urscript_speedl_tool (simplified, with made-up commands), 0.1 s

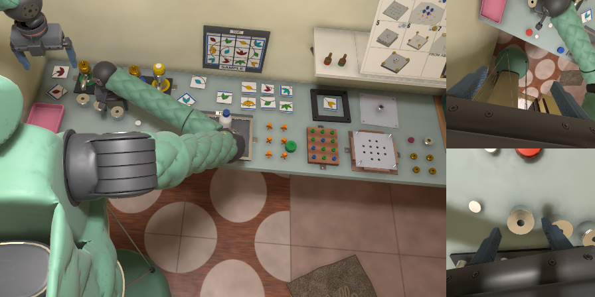R -344 1339 901, 0 100 0, -100 0 -8, 70. L -407 853 707, 0 100 0, 99 0 11, 110. Camera 2200, 5 88 48, 100 -6 0

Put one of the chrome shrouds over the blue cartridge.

right: speedl(in_tool([0.005, -0.006, 0.065, 0.00, 0.00, 0.00]), a=5)
right: rq_move(93)
left: speedl(in_tool([0.000, -0.001, 0.000, 0.00, 0.00, 0.00]), a=5)
left: rq_move(0)
